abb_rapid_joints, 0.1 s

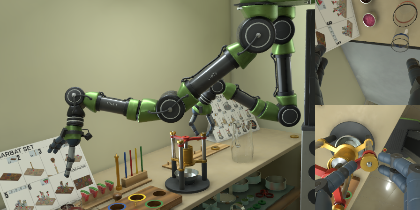R joints -25 -12 134 -8 -83 -169, 394 -92 245, 0 0 -100, -98 -20 0, 33, tips 0 -26 146, 12 25 146, -12 25 146. L joints 20 45 58 -27 -101 -46, 728 506 275, 47 14 -87, -80 49 -35, 126, tips 0 75 145, 12 -74 147, -12 -74 147. Torso joints 752. Base. Camera -213 1584 744, 44 -88 -20, -90 -43 -5
T_ROB_R: MoveAbsJ [-24.9,-12.3,134.3,-8.3,-82.9,-168.6], vmax, fine, tool0;
T_ROB_R: g_MoveTo 33.4;
T_ROB_R: Set_thumb [0.0,-25.5,145.6];
T_ROB_R: Set_index [11.5,25.2,146.4];
T_ROB_R: Set_middle [-11.5,24.8,146.4];
T_ROB_L: MoveAbsJ [20.1,45.3,57.5,-27.3,-101.3,-46.3], vmax, fine, tool0;
T_ROB_L: g_MoveTo 126.1;
T_ROB_L: Set_thumb [0.0,75.2,145.4];
T_ROB_L: Set_index [11.5,-74.1,146.5];
T_ROB_L: Set_middle [-11.5,-74.1,146.5];
Set_torso [752.4];
Set_base [0.0,0.0,0.0];

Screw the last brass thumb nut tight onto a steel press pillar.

T_ROB_R: g_MoveTo 24.0;
T_ROB_R: Set_thumb [0.0,-20.7,145.6];
T_ROB_R: Set_index [11.5,20.3,146.4];
T_ROB_R: Set_middle [-11.5,20.8,146.4];
Set_base [0.0,-0.1,0.0];
